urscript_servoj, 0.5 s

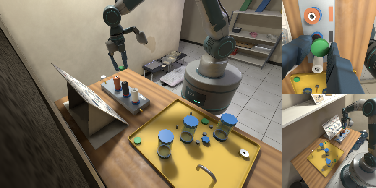R joints 29 27 92 -1 66 -103, 508 -265 211, -10 3 -99, -96 25 10, 33. Torso joints 142. Base. Camera 857 328 569, -47 -61 -64, -77 63 -4
servoj([0.5001, 0.4796, 1.6072, -0.0164, 1.1526, -1.8045])
rq_move(161)
set_torso([0.142])
set_base([0.000, 0.000, 0.0000])

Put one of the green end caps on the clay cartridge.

servoj([0.5529, 0.6033, 1.4912, -0.0288, 1.1358, -1.8505])
rq_move(165)
